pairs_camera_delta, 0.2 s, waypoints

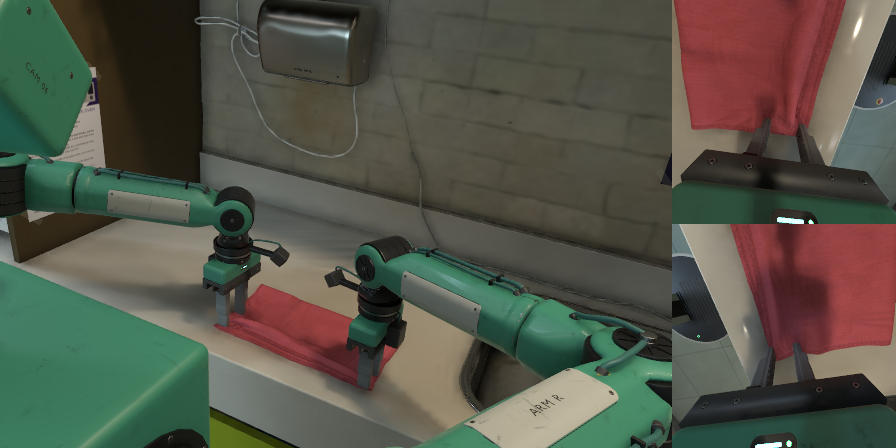R 54 247 884, -9 91 39, 47 -31 83, 26. L -195 168 1006, -10 91 40, -47 32 -83, 38. Camera 606, 8 -90 -42

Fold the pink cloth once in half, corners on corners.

R: position x=-4 y=-18 z=-6 rotation rx=+1.0 ry=+0.1 rz=+0.0 | L: position x=+1 y=-19 z=-8 rotation rx=-0.3 ry=+0.0 rz=+0.2
